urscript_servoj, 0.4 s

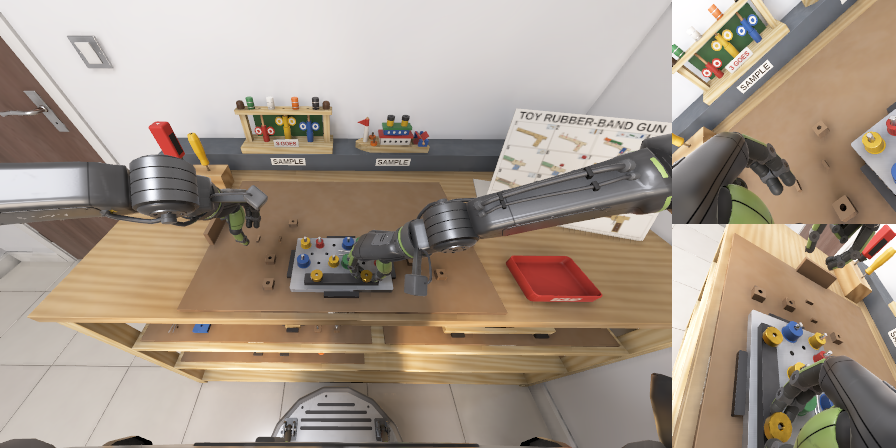R joints 123 39 -135 130 70 -23 37, 368 -69 52, 1 -1 -100, 46 89 0, 19, tips 14 31 123, 24 65 125, 7 65 125, -10 43 56, -22 42 50. L joints 122 57 -117 131 -113 68 -103, 430 193 128, 0 1 -100, -100 6 0, 34, tips 16 -22 124, 24 -71 125, 6 -71 125, -10 -40 66, -21 -39 59. Torso joints 361. Base. Head 0 46. Camera 102 2 491, 69 0 -72, 0 -100 0
servoj([2.1400, 0.6757, -2.3619, 2.2622, 1.2170, -0.4050, 0.6512]) # right
rq_move(205) # right
set_thumb([0.014, 0.031, 0.123]) # right
set_index([0.024, 0.065, 0.125]) # right
set_middle([0.007, 0.065, 0.125]) # right
set_ring([-0.010, 0.043, 0.056]) # right
set_little([-0.022, 0.042, 0.050]) # right
servoj([2.1362, 0.9871, -2.0443, 2.2903, -1.9748, 1.1798, -1.8032]) # left
rq_move(165) # left
set_thumb([0.016, -0.022, 0.124]) # left
set_index([0.024, -0.071, 0.125]) # left
set_middle([0.006, -0.071, 0.125]) # left
set_ring([-0.010, -0.040, 0.066]) # left
set_little([-0.021, -0.039, 0.059]) # left
set_torso([0.361])
set_base([0.000, 0.000, 0.0000])
set_head([0.0024, 0.8021])

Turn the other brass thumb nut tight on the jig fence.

servoj([2.0245, 0.7314, -2.2086, 2.3303, 0.9689, -0.6645, 1.0399]) # right
rq_move(246) # right
set_thumb([0.019, 0.057, 0.113]) # right
set_index([0.021, 0.052, 0.120]) # right
set_middle([0.006, 0.048, 0.118]) # right
set_ring([-0.010, 0.043, 0.055]) # right
set_little([-0.022, 0.042, 0.051]) # right
servoj([2.1338, 0.9858, -2.0453, 2.2896, -1.9772, 1.1787, -1.8017]) # left
set_thumb([0.015, -0.022, 0.124]) # left
set_index([0.024, -0.072, 0.125]) # left
set_little([-0.022, -0.039, 0.059]) # left
